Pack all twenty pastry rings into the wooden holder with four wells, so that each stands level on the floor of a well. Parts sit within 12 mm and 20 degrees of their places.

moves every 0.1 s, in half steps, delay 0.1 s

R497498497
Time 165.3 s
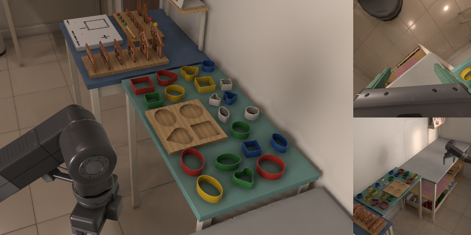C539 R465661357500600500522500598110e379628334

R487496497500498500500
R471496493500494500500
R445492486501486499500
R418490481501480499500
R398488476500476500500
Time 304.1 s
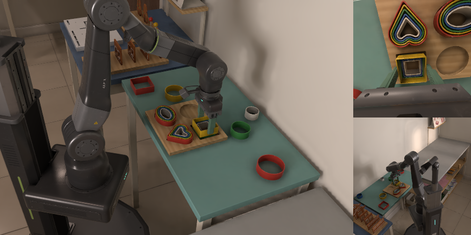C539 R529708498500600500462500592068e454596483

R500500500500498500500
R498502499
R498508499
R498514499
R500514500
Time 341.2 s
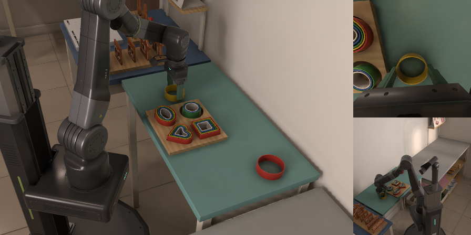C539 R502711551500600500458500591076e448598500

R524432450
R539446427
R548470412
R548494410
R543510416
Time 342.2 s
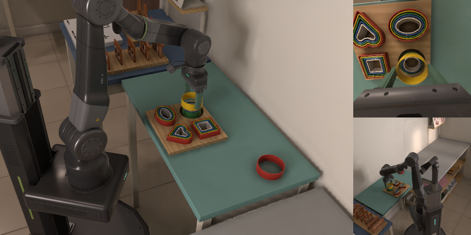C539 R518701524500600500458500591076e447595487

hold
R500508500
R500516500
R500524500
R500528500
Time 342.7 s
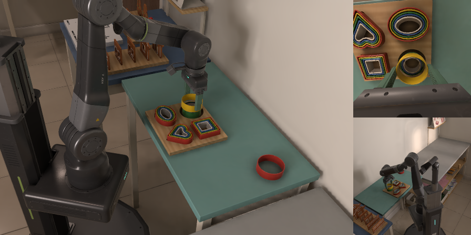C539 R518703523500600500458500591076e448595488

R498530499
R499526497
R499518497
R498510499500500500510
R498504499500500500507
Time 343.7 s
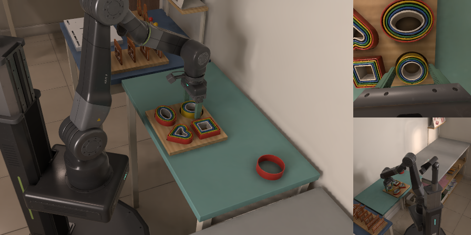C539 R518711524500600500458500591083e452596491

hold
R501484498
R502466495
R517452477
R536448457500500500512
R554462436
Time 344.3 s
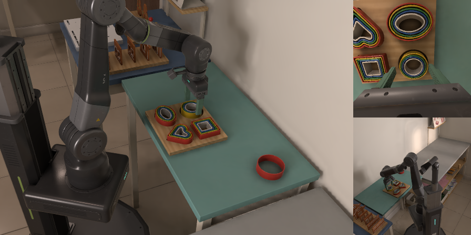C539 R519705522500600500458500591083e449596488

R564478423
R569490417
R571494418
R571496418
R569498417
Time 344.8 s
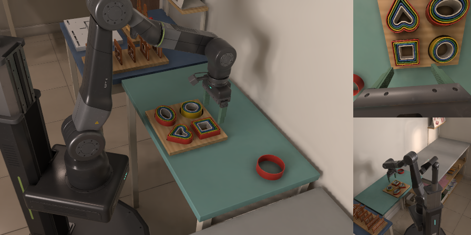C539 R537699502499600500458499591095e457597485

R569500417
R569502417
R569504419
R569506419
R569508419
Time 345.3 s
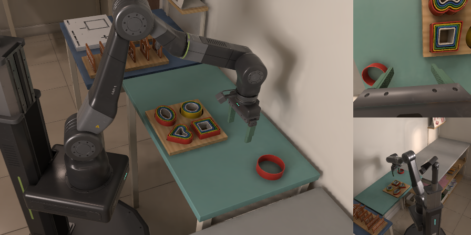C539 R556699480499600500458499591095e472602481

R569510419
R564514425
R556516433
R539514452
R524510471
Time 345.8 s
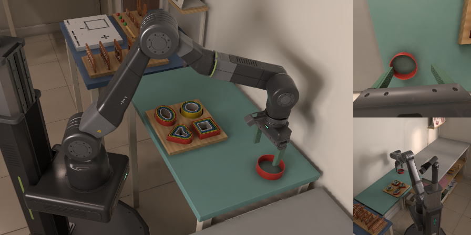C539 R575702460499600500458500591095e490611474

R510504487
hold
hold
hold
hold
hold
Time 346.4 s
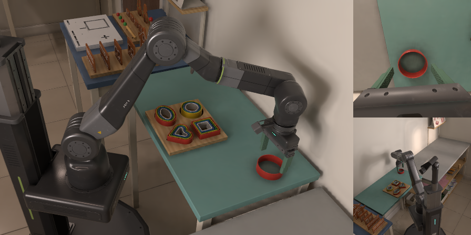C539 R578704456500600500458500591095e493613472

R497498501
hold
R497498501
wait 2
R497512501
R497526501
R497534501
R497530501
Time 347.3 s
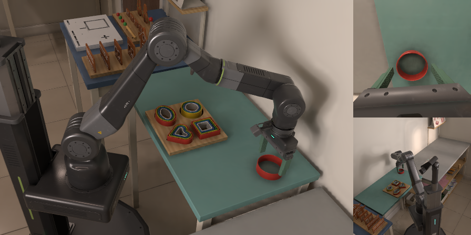C539 R578708456500600500458500591095e494614472

R497522501
R500512500
R498504499
hold
hold
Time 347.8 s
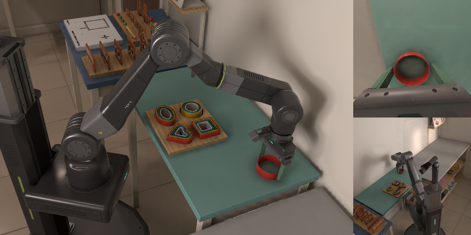C539 R578712456500600500458500591095e495615472

R500498500501500498482
hold
R498498499500500500500
hold
R497500501
hold
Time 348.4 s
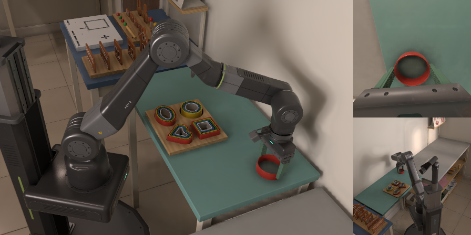C539 R578712456500600500458500591085e495615472

hold
R498500499500500500490
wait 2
R497484501
R494466504
R475450526
R456448551
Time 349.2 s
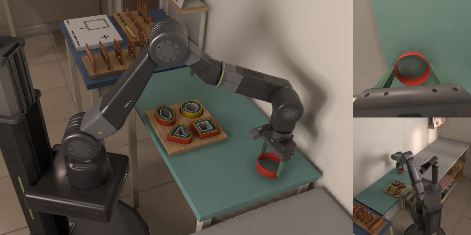C539 R578709456500600500458500591085e494614473

R440456567
R433468573
R429478576
R430484579
R430490579
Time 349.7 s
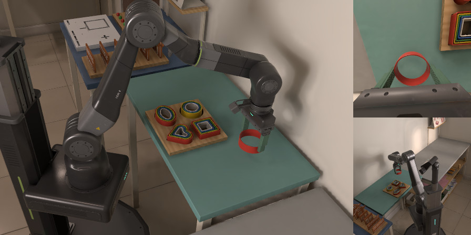C539 R562699474501600500458501591085e477604479

R429492578
R428494580
R428496580
R429498578
R430500579
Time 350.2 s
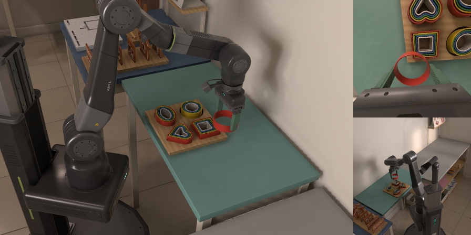C539 R543697495500600499459501591085e460598484

R430504579
R430506579
R433510573
R441512566
R458512547
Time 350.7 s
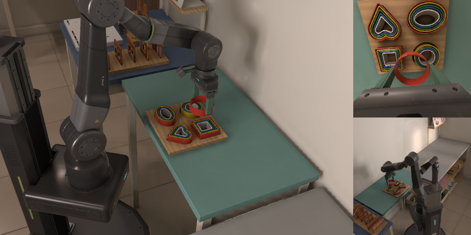C539 R524699516501600499459501591085e449595486

R475510528
R488506512
hold
hold
hold
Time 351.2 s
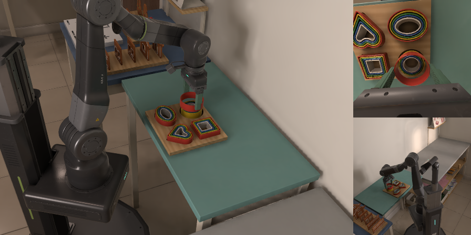C539 R517701524500600500458500591085e447595487

hold
hold
R502498496
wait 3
R499508497
R499516497
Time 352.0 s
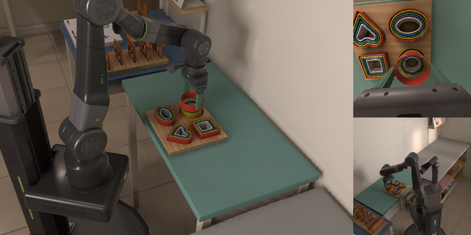C539 R518701524500600500458500591085e447595487

R498524499
R500528500
R498530499
R499526497
R499518497
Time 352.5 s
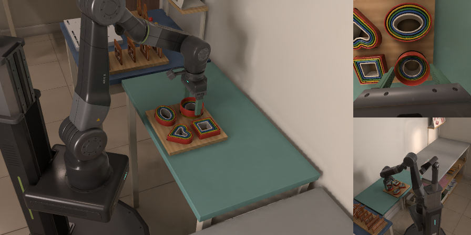C539 R518708524500600500458500591085e450596489

R501510498500500500510
R498504499500500500507
hold
hold
hold
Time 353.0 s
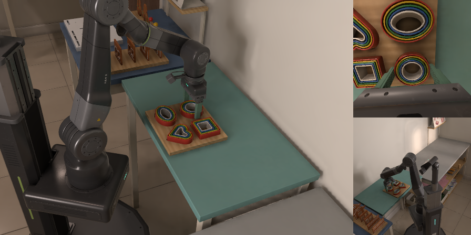C539 R517711523500600500458500591085e451596491

hold
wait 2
R501482498
R501460498
R496430494
R495406487500500500518
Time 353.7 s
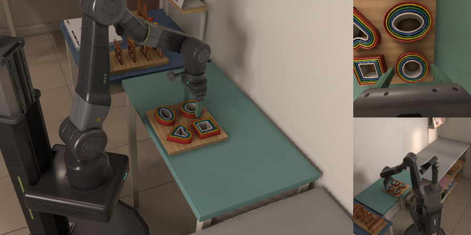C539 R518707523500600500458500591092e449596489

R489402471
R485416460
R486444463
R491470472
R496488485
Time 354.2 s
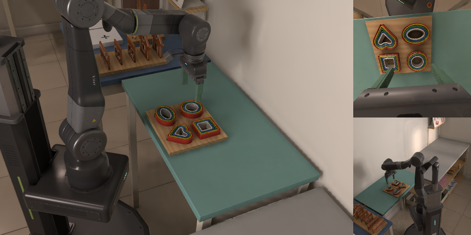C539 R515685516500600500458500591106e437593478

R498496495
hold
hold
hold
hold
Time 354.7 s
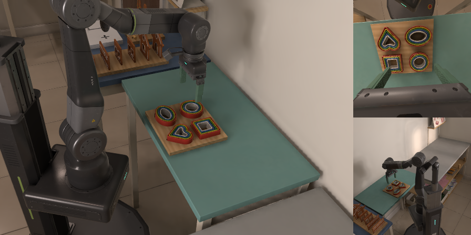C539 R514683514500600500458500591110e436593477

hold
hold
hold
hold
hold
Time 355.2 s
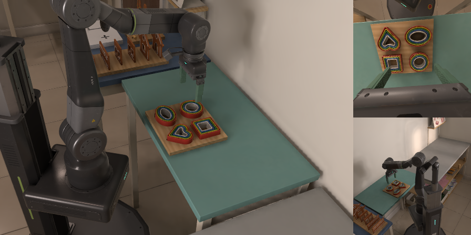C539 R514683514500600500458500591110e436593477

done
